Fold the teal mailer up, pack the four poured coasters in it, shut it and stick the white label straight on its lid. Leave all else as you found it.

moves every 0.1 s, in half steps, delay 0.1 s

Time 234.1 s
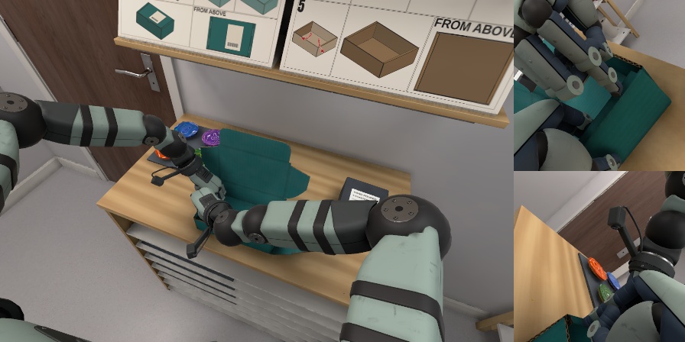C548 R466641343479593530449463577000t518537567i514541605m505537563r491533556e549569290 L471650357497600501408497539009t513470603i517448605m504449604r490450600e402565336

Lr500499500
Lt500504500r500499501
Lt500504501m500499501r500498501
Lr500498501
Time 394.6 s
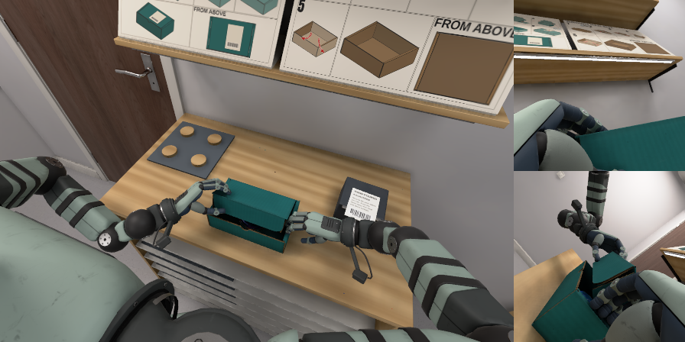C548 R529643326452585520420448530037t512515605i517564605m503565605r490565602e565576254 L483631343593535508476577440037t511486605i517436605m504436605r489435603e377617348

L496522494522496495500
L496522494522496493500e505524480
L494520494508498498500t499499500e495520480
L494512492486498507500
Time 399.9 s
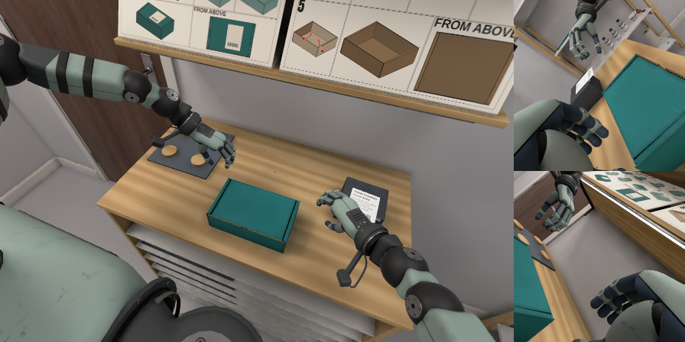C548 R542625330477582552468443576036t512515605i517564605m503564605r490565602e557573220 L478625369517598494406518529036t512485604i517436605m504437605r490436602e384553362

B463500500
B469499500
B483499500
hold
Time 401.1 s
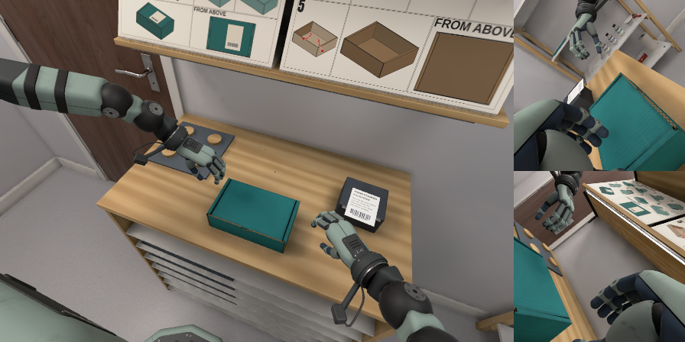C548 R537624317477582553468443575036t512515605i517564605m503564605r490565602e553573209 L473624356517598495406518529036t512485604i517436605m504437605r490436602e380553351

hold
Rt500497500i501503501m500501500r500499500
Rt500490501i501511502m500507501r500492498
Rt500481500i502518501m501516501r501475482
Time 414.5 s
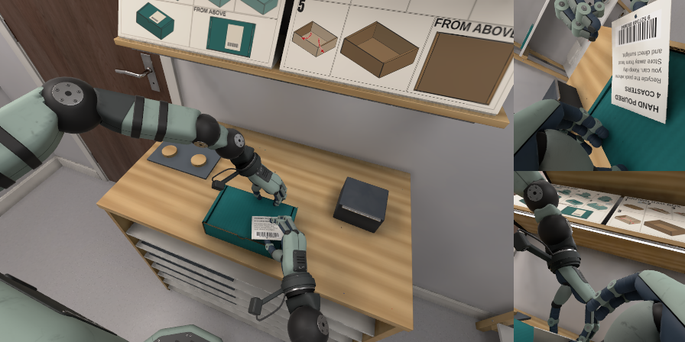C548 R515627321459552575523427564036t517510604i519558606m505559605r491534555e557583225 L511639351504599509407501537033t513482604i517436606m504438605r490437602e425561343

R542488492487478471500t499503500 L482488469t499501500i500501500e484486507
R540486490487478471500t498504500 L477494449i500502500e482490509
R537484488485478473500t498505500 L482508461t501500500
R538486490485478473500t497505500 L491518484t501500500i500502500
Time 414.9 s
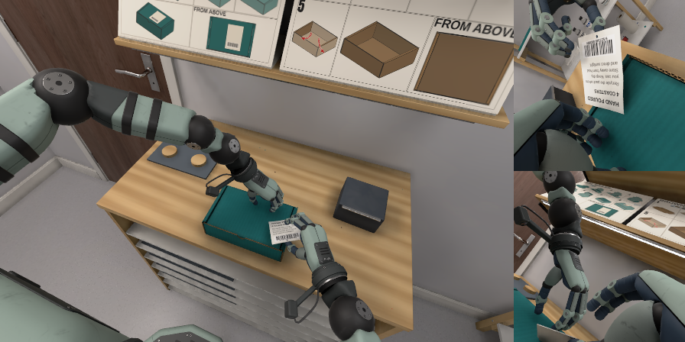C548 R524625319461568562496431573033t515514604i519559606m505559605r491534555e555574214 L508639344504599510407500537034t512483605i517437606m504438605r490437602e421559344

R540488492485476471500t498504500 L496518498
R540488494485476471500t498503500
R540488494485478473500
R538490494485478473500t499502500 Li501499500
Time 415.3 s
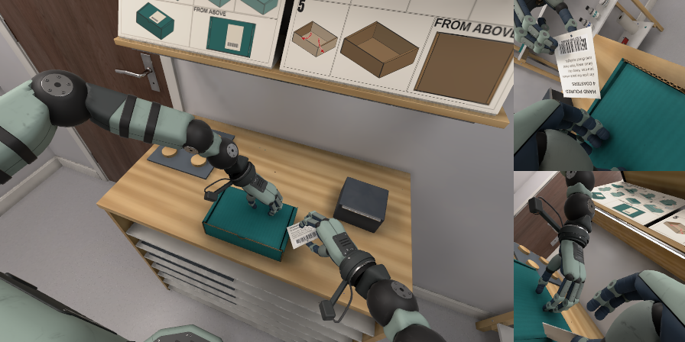C548 R533623317468582548470443577029t513518604i519559606m505559605r491534555e554572211 L508639343505599510407501537033t512484605i517439605m504438605r490437602e421560344

R536490494485478471500t499501500
R534488494485478473500 L494510500
R520492495491486484500 L494498496
R506496498496496494500 L491486488
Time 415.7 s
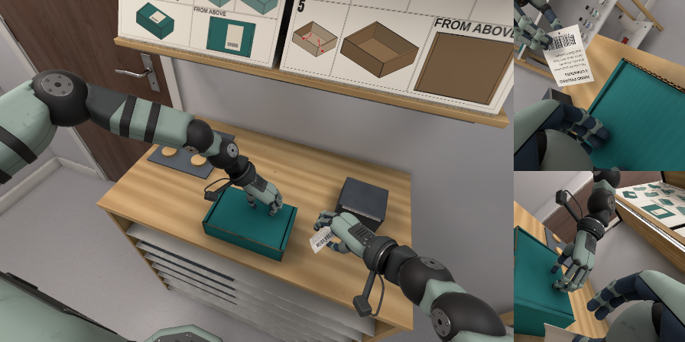C548 R540621316477590536450457575028t512519604i519559606m505559605r491534555e555571214 L508639344504599510407500537033t513483605i518438605m504438605r490437602e421559344

L484484467
Rt500499501 L478492451
L482512463
L491524486
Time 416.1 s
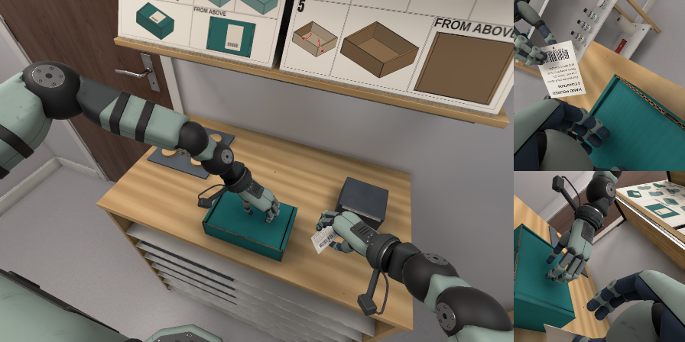C548 R540621315477591536450458576029t512518605i519559606m505559605r491534555e555571214 L505639336504599510407500537033t513483605i518437605m504438605r490437602e419556345

L496520498
Li499500500
hold
Rt501499499 Li499499500
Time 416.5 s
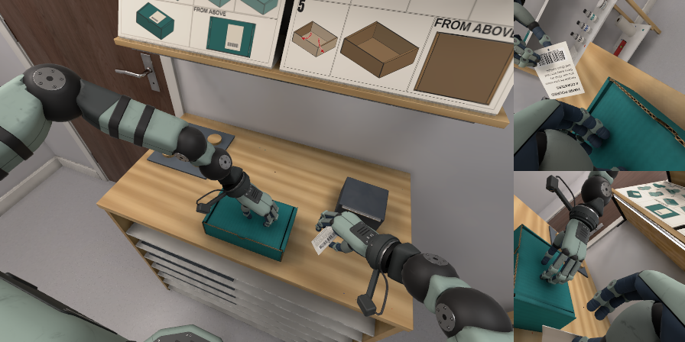C548 R540621315477591535450458576029t512518605i519559606m505559605r491534555e555571214 L505640336505599510407501537033t512484605i518439605m504438605r490437602e419557345

hold
hold
hold
hold
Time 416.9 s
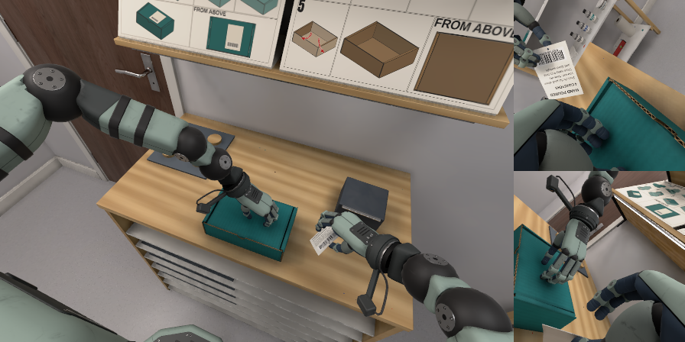C548 R540621315477591535450458576030t513517604i519559606m505559605r491534555e555571214 L505640336504599510407500537033t512483604i517438605m504438605r490437602e419557345

hold
Rt500499500i501502500m500501500 L496504502t501500500i500498501
Rt500495500i501505500m500505500 L492472502t501504500i500494501m500496500r500496500
Rt500491500i500508500m500508500 L482436505498496498500t501509500i500490501m500493500r500493500e470466505
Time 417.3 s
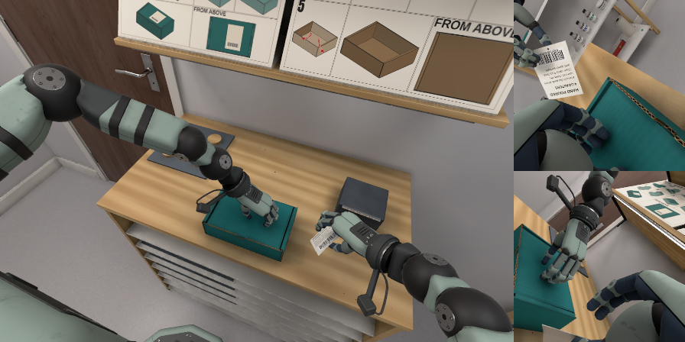C548 R540622316477591535450458576032t513516604i520560606m505560605r491534555e555571214 L504638336504599510407500537035t513484605i517436606m504437605r490437602e419556345

Rt500486500i500510500m500510500 L455432512496490492500t500511500i500489500m500490500r500490500
Rt500484499i500511500m500511500 L421454518493484488500t500512500i500490499m500489500r500489500
Rt500482498i500512500m500511500 L403472523493480488500t499511500i500491499m500489500r500489500
Rt501484498i500510500m500510500 L401478525491478488500t500507500
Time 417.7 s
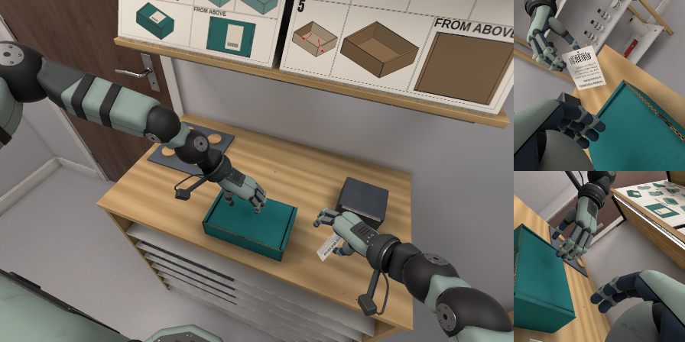C548 R540621316477591535450458576062t513499604i520573606m505573606r491534555e555571214 L491627340510599507404508526060t513497605i518424605m504424606r489424602e400550349

Rt500488498 L405482525491478488500i500497500e382510512
Rt500494499 L405482523491478486500e380514502
Rt500499500 L403484523493478488500e381512490
Rt500502501 L403482523493478488500
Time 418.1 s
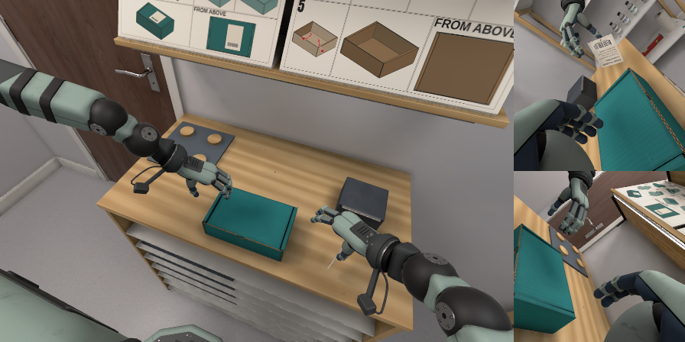C548 R540621316477591535450458576079t513488602i520579606m505579605r491534555e555571214 L471623345518598503402518509067t513501605i518421605m504421605r489420602e374551350

Rt500504502 L403482523491478488500
Rt500505502 L409482520491480488500
Rt500506501 L443492513496488492500
Rt500506501 L480498503
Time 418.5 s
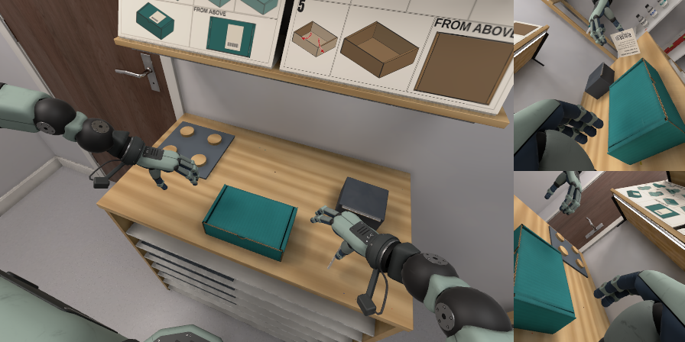C548 R540621315477591535450458576074t513493604i520579606m505579605r491534555e555571214 L454620350526596501404526495067t513501605i518421605m504421605r489420602e352555343

Rt500505500
Rt500504500
hold
Rt499501500
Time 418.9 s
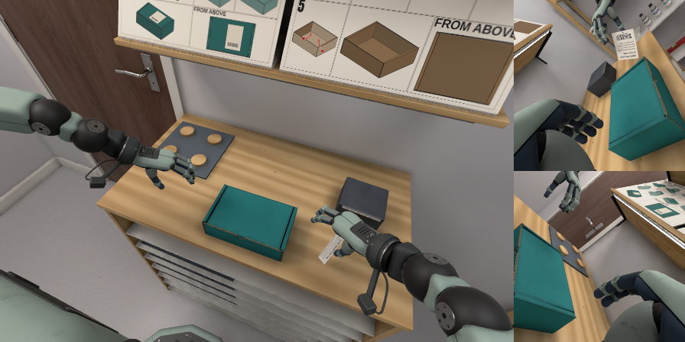C548 R540621316477591535450458576068t513499604i520579606m505579605r491534555e555571214 L454620350526597501404526495067t513501605i518421605m504421605r489420602e352555343

L496498498
R496498496 L496498498
R496498496t500499500
hold
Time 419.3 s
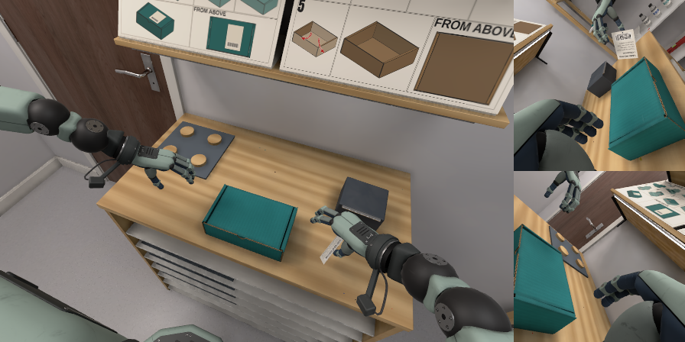C548 R540621315477591535450458576068t512499604i520579606m505579605r491534555e555571213 L454620349526597501404526495067t513501605i518421605m504421605r489420602e352555343

hold
hold
Rt500499500
R494496500502502502500t500501500m500498500 L504500500500502502500t500498500i500502500m500502500r500502500
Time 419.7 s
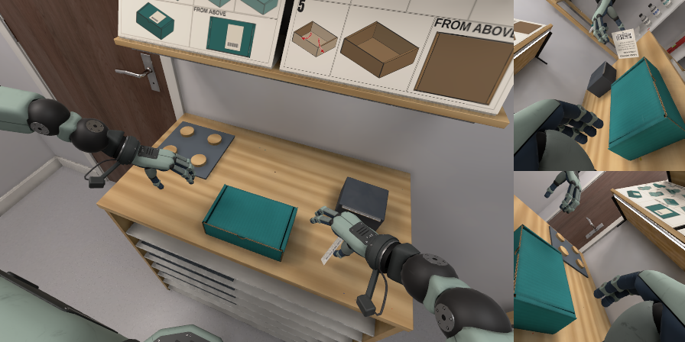C548 R540621315477591535450458576069t512498604i520579606m505579605r491534555e555571213 L454620350526597501404526495067t513501605i518421605m504421605r489420602e352555343

R475488511507510512500t500501500i500497500m500495500 L528504507504512508500t500495500i500506500m500505500r500505500
R457480520511516521500t500501500 L553506513509522514500t500492500i500509500m500509500r500509500
R451476526515520525500m500495500 L565510517509526516500t500490500i500510500m500511500r500511500
R449476527515522527500i500497500m500495500 L565510517509526516500t500489500i500511500m500511500r500511500
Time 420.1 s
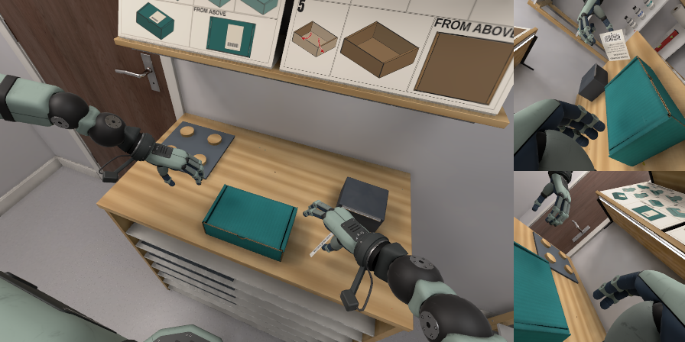C548 R532618320470584544464447577065t512498604i520576606m505574605r491534555e555572212 L463622352518598503402518509052t513494605i518429605m504429605r489428602e366551348

R447480527515522527500m500495500 L563508517511526515500t500490500i500505500m500505500r500505500
R445484529515522525500m500495500 L561508517511528515500t500497500i500505500m500505500r500505500
R443488531515522525500i500497500m500495500 L563508517511528515500t500497500i500503500m500504500r500504500
R446492533513520525500m500495500 L557508515509524514500t500500499i500502500m500501500r500503500e592500499
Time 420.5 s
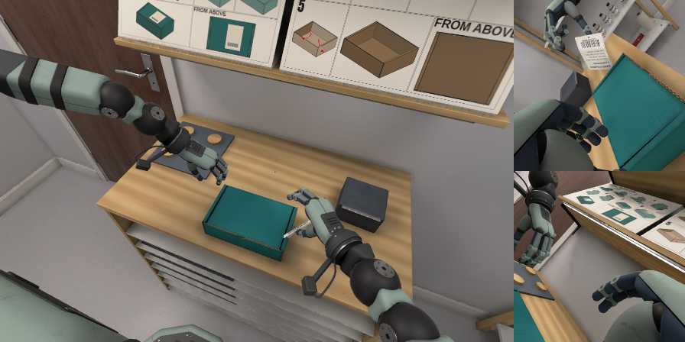C548 R521614327463572558489434574061t512498604i520574606m505569606r491534555e556573215 L477624356507599508405504530037t513486605i517436605m504436606r490436602e388547350

R450500535513518523500m500495500 L532504508504514508500t500494499i500504499m500502499e554504499
R450504537513518521500i500497500m500495500 L508500502502504502500t500498500i500501500m500501500e518502499
R446504537513518521500m500494500 Lt500497500i500502500m500502500e504502500
R448504535513518519500m500494500 L494498498t500493499i500505500m500503500
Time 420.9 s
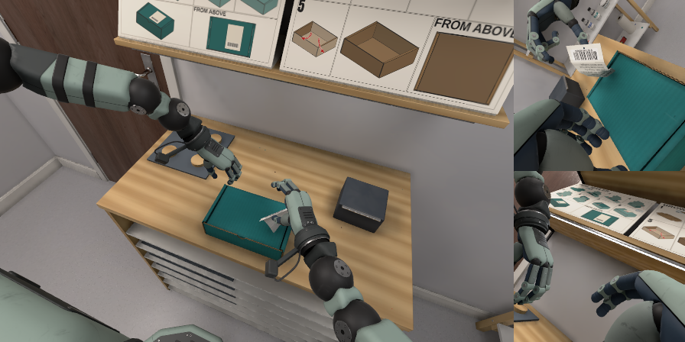C548 R511614335460560569511428568056t512498604i520570606m505562606r491534555e559579229 L481625357504599509407500536032t513483604i517438605m504438605r490437602e395548349

R459514526511516517500i500497500m500494500 Lt500501500i500499500m499500500
R473522519509512514500i500496500m500494500 Li500498500m500499500
R485526511m500494500
R490524502502502502500i500495499m500494499e493528516
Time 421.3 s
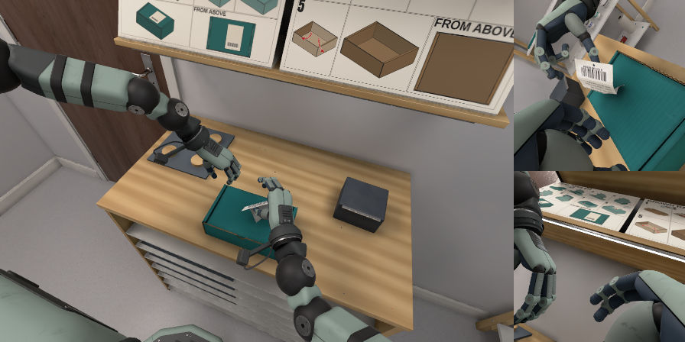C548 R505618340460552576524426563050t512499604i520567606m505555606r491534555e558588241 L481625358504599510407500536032t513483604i517438605m504438605r490437602e395548349

Ri500494499m500494499
R496502498i500494500m500495500
Ri500495500m500496500
Ri500496500m500496500
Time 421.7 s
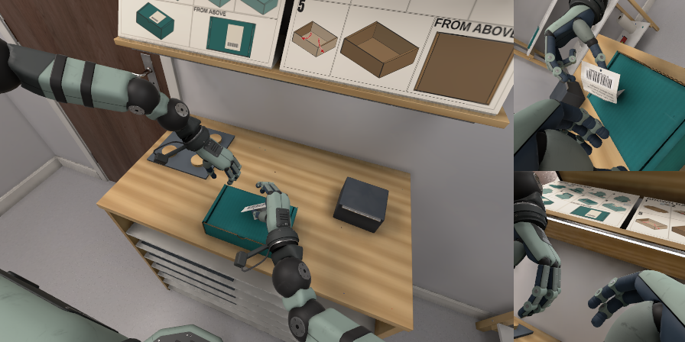C548 R504620340461551576524426562044t512499604i520560605m505549605r491534555e557590241 L481625357504599510407500536033t513483604i517438605m504438605r490437602e395548349

Ri500495500m500495500
Ri500495500m500495500
R498500500i500495500m500495500 L498500498
Ri500495500m500497500
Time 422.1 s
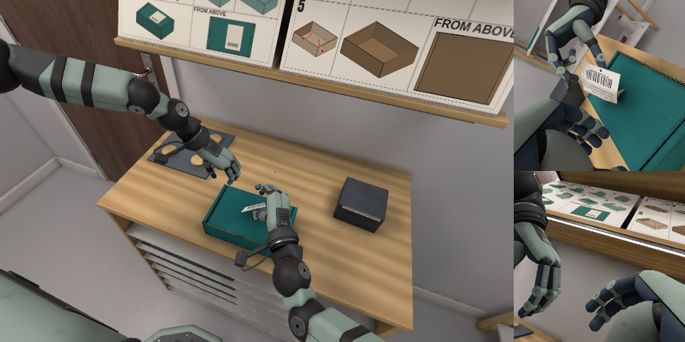C548 R504620340461551576524426562038t512499604i520555605m505543605r491534555e557590241 L481625357504599510407500536033t513483604i517438605m504438605r490437602e395548349

Ri500495500 L498500500
Ri500495500
Ri500495500
Ri500495500
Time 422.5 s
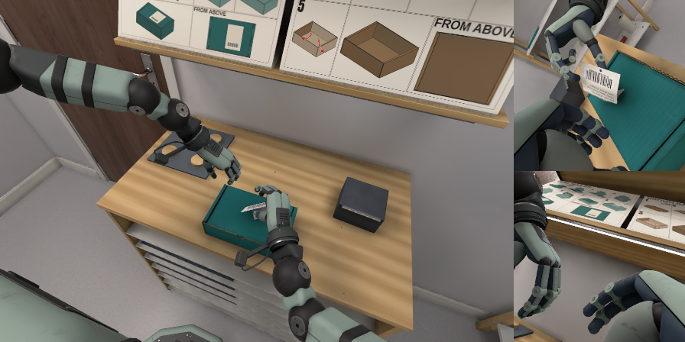C548 R504620340461551576524426562035t512499604i520549605m505542605r491534555e557590241 L481625358504599510407500536033t513483604i517438605m504438605r490437602e395548350

R498498498i500495500
Ri500494500
Rt500504500i500499499m500498499
Rt500509501i499498498m500496498r500500499
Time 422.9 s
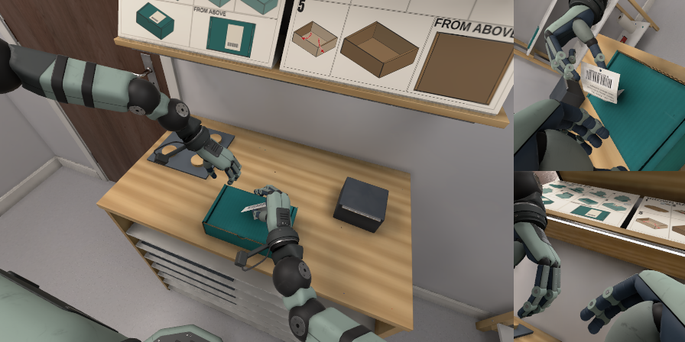C548 R505620340461551576524426562031t512499604i520543606m505541605r491534555e557590241 L481625358504599510407500536033t513483604i517438605m504438605r490437602e395548350

Rt501514501i498497497m500494497r500500498
Rt501513500i499497498m499495497
Rt501513499i499495499m499493498r500500498
Rt500514497i499490498r500500498
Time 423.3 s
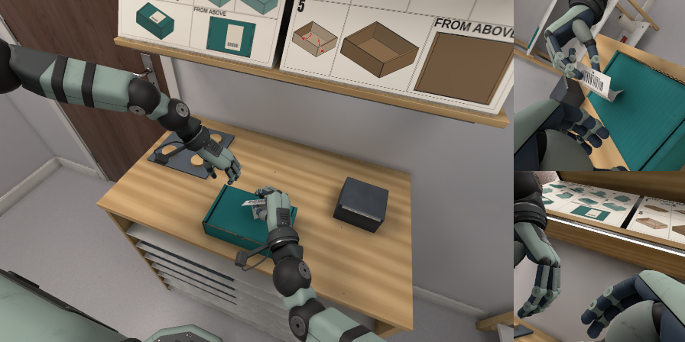C548 R505620340461551576524426562012t513514605i519540603m504535602r491534553e557590241 L481625358504599510407500536033t513483604i517438605m504438605r490437602e395548350

Rt500511498r500500498
Ri498494498r500500498
R498494500t500502500i499500500m500501501r500500498
R500478504t500503499r500500498
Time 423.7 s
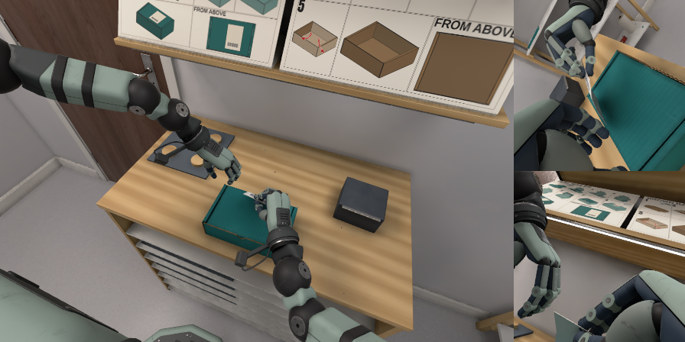C548 R505620340461551576524426562000t513522603i518533602m504532602r491534551e557589241 L481625358504599510407500536033t513483604i517438605m504438605r490437602e395548350

R500462506r500501498
R500456506i500499500r500501498
R500460506m500499499r500501498
Rr500501498
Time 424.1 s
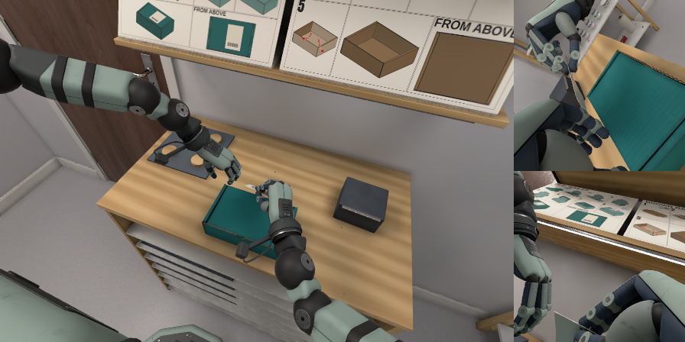C548 R505612342461551576524426562000t513523603i518534602m504533603r491535548e558585240 L481625358504599510407500536033t513483604i517438605m504438605r490437602e395548350

R498492500t500503500
hold
Rt500504499
R496510496500498500500m500498499
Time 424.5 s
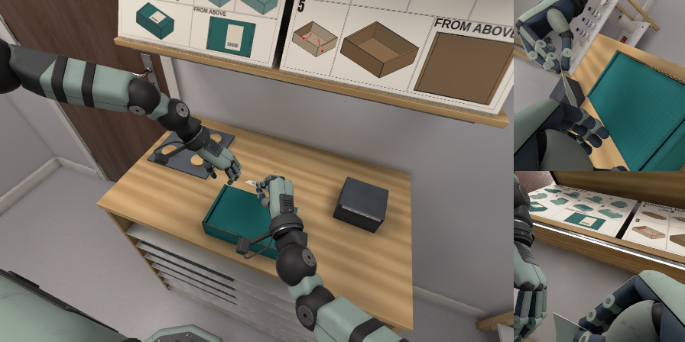C548 R505611342461551576524426562000t513523603i518533602m504533603r491536547e558585239 L481625358504599510407500536033t513483604i517438605m504438605r490437602e395548350

R491540488500486500500t500505499
R489560483500478498500
R491554486500484498500
R494538490
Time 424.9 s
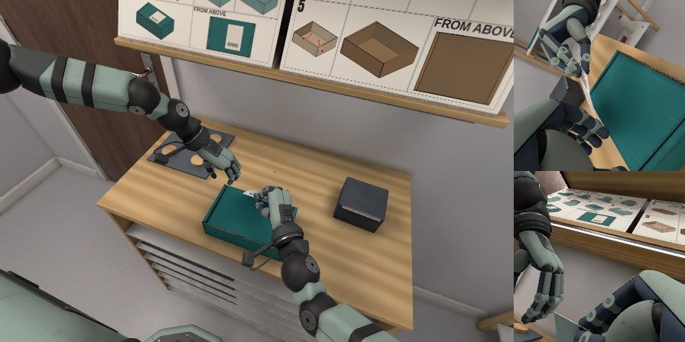C548 R504621340453552572517426565000t513523603i518533602m504533603r491536547e558587240 L481625358504599510407500536033t513483604i517438605m504438605r490437602e395548350

R491528488t500505499m500498498
R491526486
R491524484
R493524484 L508500494
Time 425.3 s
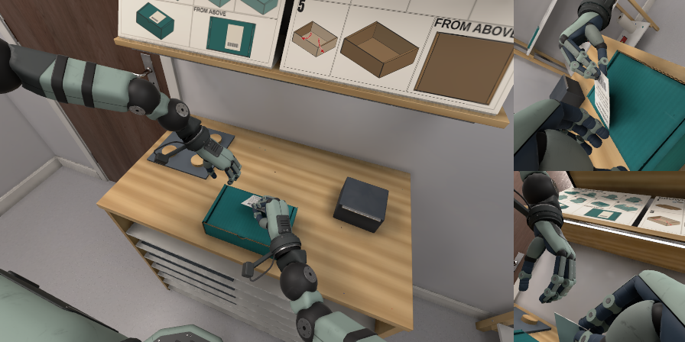C548 R503627337453552571516426565000t513523603i518533602m504533602r491536547e557590241 L481625358504599510407500536033t513483604i517438605m504438605r490437602e395548350

R493522488 L539504480
R496522492m500498499 L567508469
R498524492 L580510462
R496522492 L580510462500502500500
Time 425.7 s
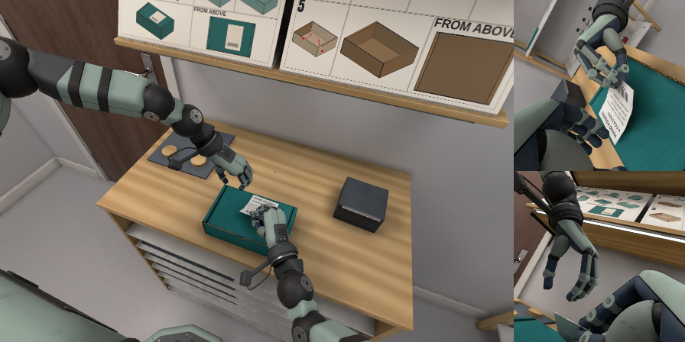C548 R502632335453552572517425565000t513523603i518533602m504533602r491536547e557593241 L494627352504599509407500536033t513483604i517438605m504438605r490437602e406549348

L578512464502502500500
L567520469e569532481
L541542478
L517558489
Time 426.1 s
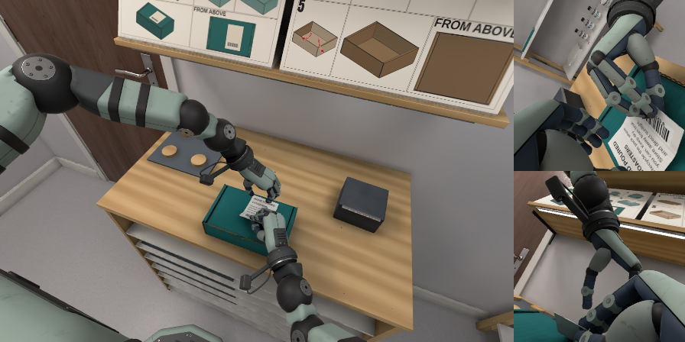C548 R502634335453552572517426565000t513523603i518533602m504533602r491536547e556593242 L508632346503599510407499536033t513483604i517438605m504438605r490437602e420555344

L502556496
L496540498
Rt500505499 L496518498
R498500498
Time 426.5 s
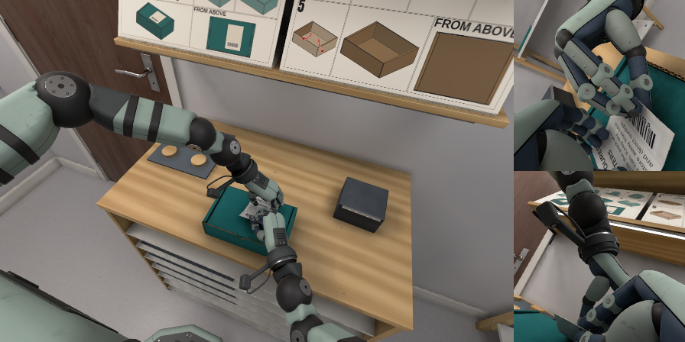C548 R502633335453552572516425565000t512523603i518533602m504533602r491536547e556593242 L509639345505599510407501536033t513484604i517439605m504438605r490437602e422560344

hold
Li501499501
Rt501504499m500498499 Lt500499501
Rt500501500m500499500 Li501498501
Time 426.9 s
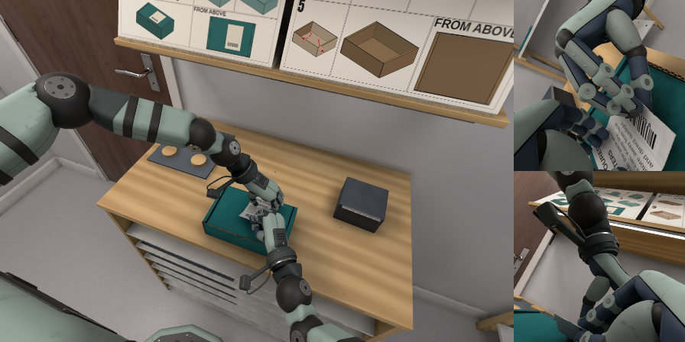C548 R502634335453552572516425565000t513523603i518533602m504533603r491536547e556594242 L509639345505599510407501536034t513484604i517439605m504438605r490437602e422560344

Rt500499500m500501500
Ri500501501 Lt499498500
Rt500499500m500502500
Rt500499500i501502501 Li501497501
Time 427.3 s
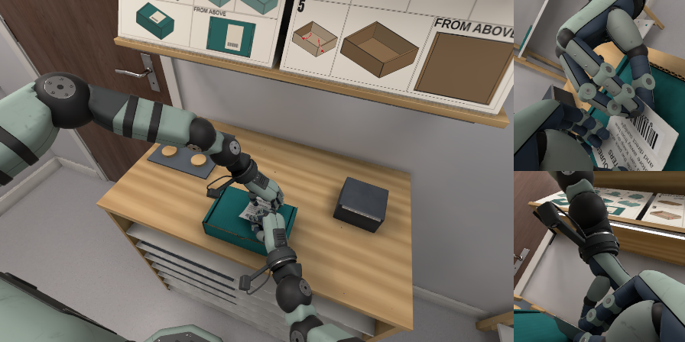C548 R502634335453552572516425565000t512522603i518534602m504534603r491536547e556594242 L509639346505599510407501536033t513484605i518439605m504438605r490437602e422560344

Rt500496500i501504502m500504501
Rt500491500i502511502m500512501r500499503
Rt501487500i503519503m500520502r500498505 Lt498498500
Rt501488500i502519502m500519502r500498506
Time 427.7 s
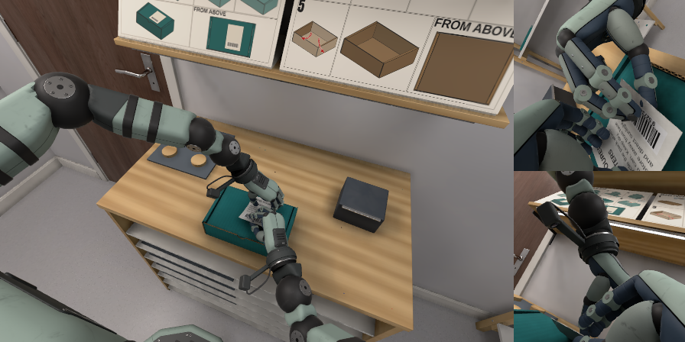C548 R502634335453552572516425565016t512515604i520543605m504545604r491535549e556594242 L509639346505599510407501536033t513484605i518439605m504438605r490437602e422560344

Rt501490500i501516501m501514501r500499505
Ri499508500r500500504 Li500497501
Rt502496500m501503500 Lt498498499
Rt501502501i499502500
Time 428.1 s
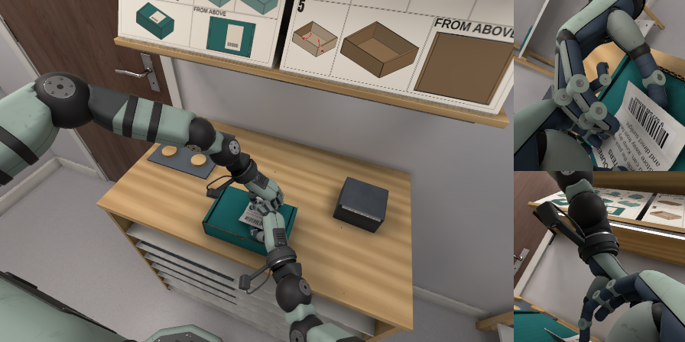C548 R502633334453551572516425565040t513506604i520558606m505558605r491534555e556594242 L509639345505599510407501536033t513483605i517439606m504438605r490437602e422560344

Rt500506501 Li501496500
Rt499508501 Lt500501500
Li501495501
Rt500505500 Lt501502501i501495501
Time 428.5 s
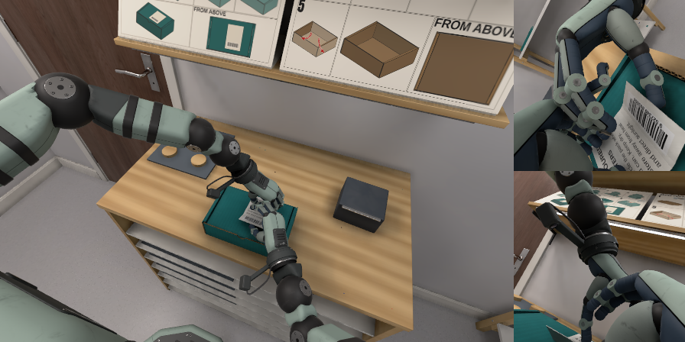C548 R502634335453552571516426565034t512512605i520559606m505559605r491534555e556593242 L509639346505599510407501536030t512481604i518439605m504438605r490437602e422560344

Rt500504500 Lt501503501
R498500498t500504500 Li500494501
R496500494 Lt501504501
R496500490t500503500
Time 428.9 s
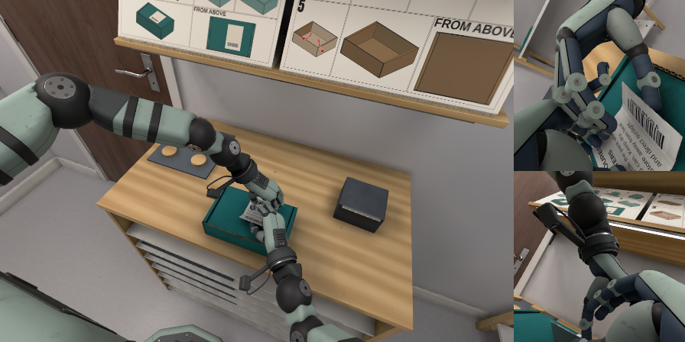C548 R502634334453552572516425565030t513517605i520559606m505559605r491534555e556594242 L509639346505599510407501536030t512481604i518439605m504438605r490437602e422560344

R495500488t500503500 Lt501505501
R496500490 Li500493501
R494502490 Lt502506500
hold
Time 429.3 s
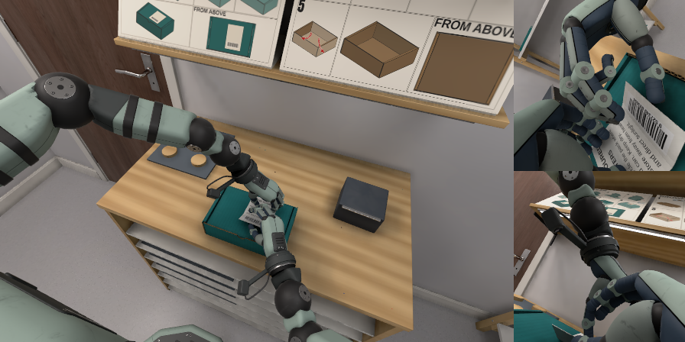C548 R501634332453552572517426565027t513519605i520559606m505559605r491534555e556594241 L509639345505599510407501536030t512481604i518439605m504438605r490437602e422560344

Li501493501
R498498500 Lt502505501
Li501493501
R500498498 Lt501503501
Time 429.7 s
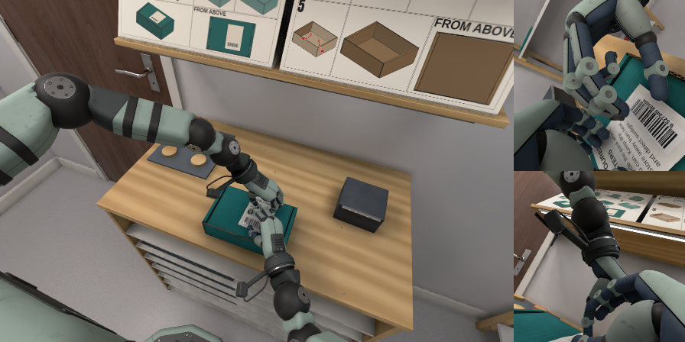C548 R500634331453552572517426565027t513519605i520559606m505559605r491534555e556594241 L509639346505599510407501536034t513484604i518439605m504438605r490437602e422560344

R505486480 Li500492501
R510466455500498498500
R527462447496494490500 L492506498
R548472452491488480500 L492494496t500503500
